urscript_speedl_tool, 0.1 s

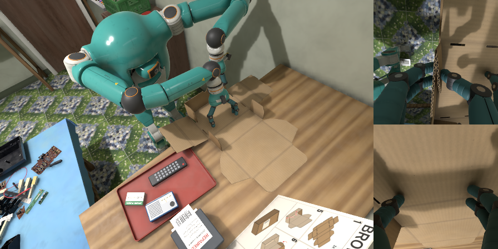R 64 680 497, 18 95 -26, 87 -3 50, 101, tips 0 -60 145, 12 58 146, -12 57 146. L 53 632 659, 2 100 -5, 60 -5 -80, 4, tips 0 14 144, 12 -6 147, -12 -8 143. Base. Camera 1523, -13 81 57, 99 16 0

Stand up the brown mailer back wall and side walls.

speedl(in_tool([0.000, 0.000, 0.000, 0.00, 0.00, 0.00]), a=5) # right
rq_move(54) # right
set_thumb([0.000, 0.000, 0.000]) # right
set_index([0.000, 0.000, 0.000]) # right
set_middle([0.000, 0.000, 0.000]) # right
speedl(in_tool([0.043, 0.018, -0.165, 0.04, -0.15, -0.50]), a=5) # left
rq_move(246) # left
set_thumb([0.000, 0.039, 0.008]) # left
set_index([0.000, -0.041, 0.012]) # left
set_middle([0.000, -0.026, 0.006]) # left
set_base([0.000, 0.000, 0.00])
